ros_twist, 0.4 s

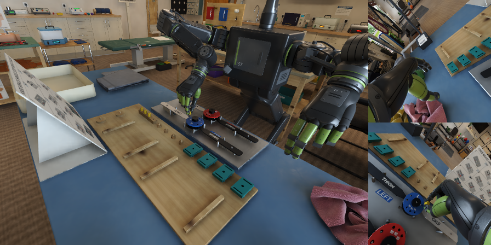R 465 2 83, 5 1 -100, 98 18 5, 1, tips 15 34 124, 16 55 126, 6 45 63, -10 43 56, -22 42 51. L 481 393 181, -1 0 -100, -100 0 1, 71, tips 15 -4 125, 24 -89 125, 6 -90 126, -10 -40 66, -21 -39 60. Base. Camera 906 456 440, -57 -62 -55, -76 65 4

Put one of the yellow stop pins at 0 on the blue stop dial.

right_twist: {linear: {x: 0.004, y: 0.003, z: -0.019}, angular: {x: -0.10, y: 0.08, z: 0.00}}
right_gripper: {position: 0.000}
right_thumb: {thumb_x: 0.000, thumb_y: 0.000, thumb_z: 0.000}
right_index: {index_x: 0.000, index_y: 0.000, index_z: 0.000}
right_middle: {middle_x: 0.000, middle_y: 0.000, middle_z: 0.000}
right_ring: {ring_x: 0.000, ring_y: 0.000, ring_z: 0.000}
right_little: {little_x: 0.000, little_y: 0.000, little_z: 0.000}
left_twist: {linear: {x: 0.000, y: 0.000, z: 0.000}, angular: {x: 0.00, y: 0.00, z: 0.00}}
left_gripper: {position: 0.071}
left_thumb: {thumb_x: 0.000, thumb_y: 0.000, thumb_z: 0.000}
left_index: {index_x: 0.000, index_y: 0.000, index_z: 0.000}
left_middle: {middle_x: 0.000, middle_y: 0.000, middle_z: 0.000}
left_ring: {ring_x: 0.000, ring_y: 0.000, ring_z: 0.000}
left_little: {little_x: 0.000, little_y: 0.000, little_z: 0.000}
cmd_vel: {linear: {x: 0.000, y: 0.000}, angular: {z: 0.000}}
